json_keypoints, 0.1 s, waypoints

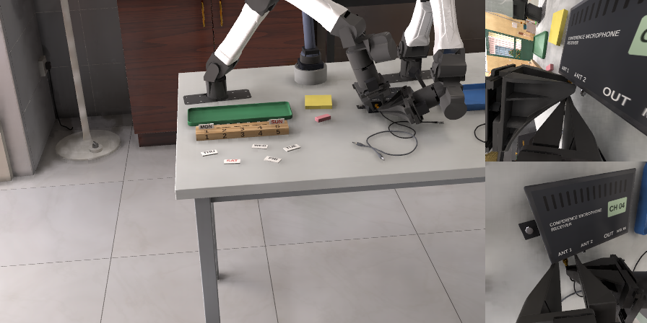R 299 114 808, 8 36 -93, 8 93 36, 28. L 323 121 807, -20 -88 -44, 3 44 -90, 3. Camera 2025 -494 1624, -87 12 -48, 16 99 -5
{"right": {"points": [289.4, 71.3, 919.9, 296.6, 92.1, 799.5, 300.6, 136.3, 816.8]}, "left": {"points": [347.1, 225.6, 859.7, 323.6, 125.8, 796.2, 323.0, 115.4, 817.3]}}

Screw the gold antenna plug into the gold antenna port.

{"right": {"points": [286.5, 18.1, 871.2, 298.3, 100.9, 782.0, 300.9, 128.1, 819.8]}, "left": {"points": [346.9, 225.6, 860.0, 324.2, 125.0, 797.9, 323.5, 116.1, 815.8]}}
